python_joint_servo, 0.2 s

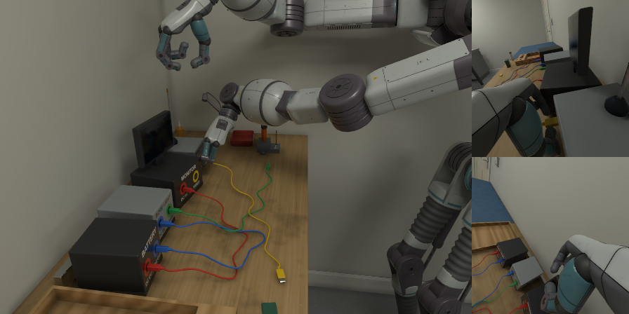R joints 94 28 -67 89 60 -83 41, 804 -26 411, -1 0 -100, 97 24 -1, 11, tips 24 36 134, 26 80 135, 9 54 92. L joints 71 -20 -78 41 14 -102 145, 772 -238 50, 39 -1 -92, -18 -98 -7, 15, tips 24 -33 134, 26 -81 136, 9 -55 85. Torso joints 555. Base. Camera 798 870 594, -11 -90 -43, -99 14 -3
right.servo_j([1.644, 0.496, -1.172, 1.551, 1.042, -1.447, 0.724])
right.gripper.move(0.011)
right.move_thumb(0.024, 0.036, 0.134)
right.move_index(0.026, 0.080, 0.135)
right.move_middle(0.009, 0.054, 0.092)
left.servo_j([1.237, -0.344, -1.360, 0.719, 0.236, -1.784, 2.523])
left.gripper.move(0.015)
left.move_thumb(0.024, -0.033, 0.134)
left.move_index(0.026, -0.081, 0.136)
left.move_middle(0.009, -0.055, 0.085)
torso.move(0.555)
base.move(0.000, 0.000, 0.000)

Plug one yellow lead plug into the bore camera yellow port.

right.servo_j([1.644, 0.496, -1.172, 1.550, 1.042, -1.446, 0.723])
right.move_index(0.026, 0.080, 0.136)
left.servo_j([1.239, -0.352, -1.359, 0.700, 0.237, -1.773, 2.519])
left.gripper.move(0.013)
left.move_thumb(0.024, -0.035, 0.133)
left.move_index(0.025, -0.082, 0.136)
left.move_middle(0.008, -0.055, 0.092)
